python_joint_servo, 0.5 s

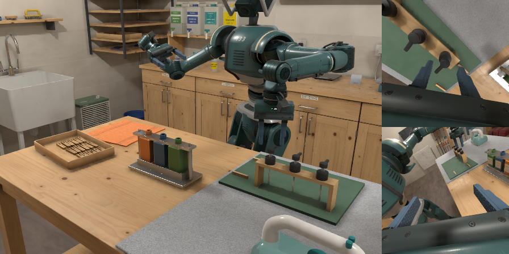R joints 52 32 -31 101 -57 87 -36, 393 -53 316, -36 88 -32, 93 31 -22, 110. L joints 65 101 -68 90 -85 88 49, 307 611 170, 0 0 -100, 86 -51 0, 50. Torso joints 477. Base. Camera 883 1449 565, -33 -88 -33, -93 36 -1
right.servo_j([0.901, 0.557, -0.534, 1.762, -1.003, 1.523, -0.634])
right.gripper.move(0.110)
left.servo_j([1.139, 1.765, -1.188, 1.568, -1.490, 1.528, 0.851])
left.gripper.move(0.050)
torso.move(0.477)
base.move(0.000, 0.000, 0.000)

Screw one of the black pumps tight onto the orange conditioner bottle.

left.servo_j([1.086, 1.755, -1.264, 1.566, -1.485, 1.398, 0.851])
